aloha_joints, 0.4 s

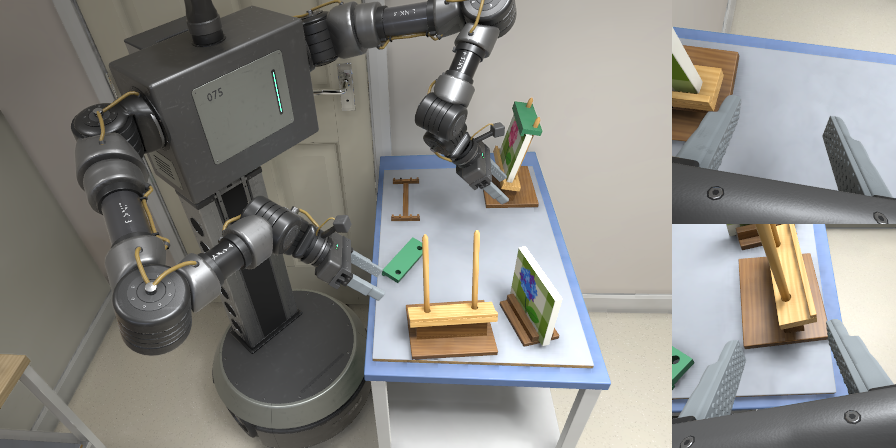R joints 77 24 -98 129 -49 -62 -63, 485 -19 159, 63 46 -62, 70 -68 21, 66. L joints 106 31 -140 126 -79 -41 43, 497 400 139, 47 45 -76, 59 -80 -11, 66. Torso joints 749. Camera 954 -467 894, -59 46 -66, 69 71 -11
[1.845, 0.545, -2.442, 2.199, -1.385, -0.710, 0.749, 0.60, 1.345, 0.423, -1.716, 2.245, -0.855, -1.082, -1.107, 0.60, 0.749]

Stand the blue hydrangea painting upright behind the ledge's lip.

[1.846, 0.549, -2.434, 2.198, -1.373, -0.723, 0.706, 0.35, 1.328, 0.444, -1.720, 2.268, -0.841, -1.101, -1.126, 0.60, 0.749]
